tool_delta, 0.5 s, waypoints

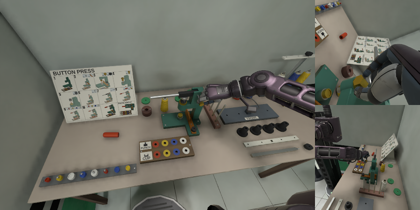R 188 390 363, -31 88 35, -95 -29 -11, 11, tips 14 22 104, 14 56 105, 6 37 56, -8 34 49, -18 35 44. Base. Camera 602, 0 75 67, 100 0 0

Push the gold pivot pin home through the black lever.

R515498493500500500501t500499500i500501500m499499506r500500505l501498506 B500501500
